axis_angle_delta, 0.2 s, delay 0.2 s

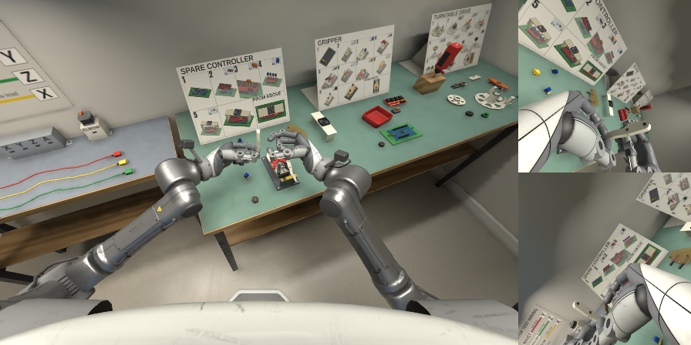R 522 -25 1096, 9 100 -2, 99 -9 -12, 13, tips 16 30 122, 18 72 123, 6 47 80, -11 43 71. L 517 1 1068, 0 -100 0, -90 0 43, 0, tips 18 -40 122, 19 -61 124, 7 -48 69, -11 -46 61. Base. Head 0 55. Camera 126 0 1531, 57 0 -82, 0 -100 0

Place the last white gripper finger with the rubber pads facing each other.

right position: 0.3 2.8 -0.1; rotation: -0.80 0.10 -0.59 0.1; gripper: 1.3; thumb: 0.0 0.0 0.0; index: 0.0 -0.1 0.0; middle: 0.0 0.0 0.0; ring: 0.0 0.0 0.0
left position: 0.0 0.1 0.0; thumb: 0.0 -0.5 -0.1; index: 0.1 0.6 -0.3; middle: 0.0 0.0 0.0; ring: 0.0 0.1 0.1
base: 0.0 0.0 0.0
head: 0.1 0.0
